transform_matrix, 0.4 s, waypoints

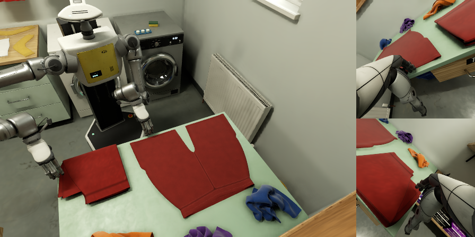R 546 -441 902, 0 0 -100, 100 0 0, 104, tips 9 -10 133, 25 112 135, 7 113 135, -11 113 131. L 534 23 828, 0 0 -100, -100 0 0, 104, tips 9 10 133, 25 -112 135, 6 -113 135, -11 -113 131. Base. Camera 1218 -290 1748, -50 43 -75, 62 79 5
right matrix: -0.001 1.000 -0.002 0.546 1.000 0.001 0.002 -0.441 0.002 -0.002 -1.000 0.902; gripper: 0.104; thumb: 0.009 -0.010 0.133; index: 0.025 0.112 0.135; middle: 0.007 0.113 0.135; ring: -0.011 0.113 0.131
left matrix: 0.000 -1.000 -0.003 0.534 -1.000 0.000 0.002 0.023 -0.002 0.003 -1.000 0.828; gripper: 0.104; thumb: 0.009 0.010 0.133; index: 0.025 -0.112 0.135; middle: 0.006 -0.113 0.135; ring: -0.011 -0.113 0.131
base: 0.000 0.000 0.000

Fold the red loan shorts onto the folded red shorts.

right matrix: -0.001 1.000 0.000 0.546 1.000 0.001 0.001 -0.441 0.001 0.000 -1.000 1.008
left matrix: 0.000 -1.000 -0.001 0.534 -1.000 0.000 0.001 0.023 -0.001 0.001 -1.000 0.934
